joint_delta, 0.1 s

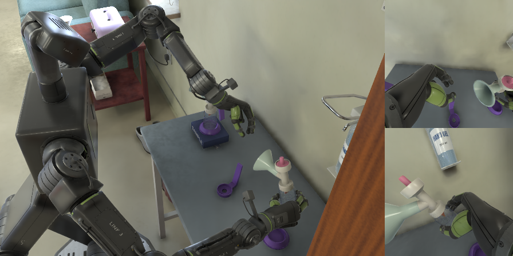R joints 52 48 -67 77 54 3 74, 665 -210 123, 43 80 -42, 90 -33 29, 44, tips 16 17 124, 25 76 125, 7 76 125, -10 42 56, -22 42 51. L joints 112 22 -115 98 -114 53 -43, 579 -6 224, 19 -59 -79, -84 -51 18, 20, tips 16 -29 124, 23 -64 126, 7 -65 125, -10 -40 66, -22 -39 59. Torso joints 407. Base. Camera 242 -894 1095, 13 73 -68, 98 -17 0

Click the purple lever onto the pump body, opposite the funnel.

R585564330505549579654485t504536489i497481496m499483495r500500500l500500500 L457497468530416488570499t500500500i500500500m500499501r500500500l500500499 B500500500
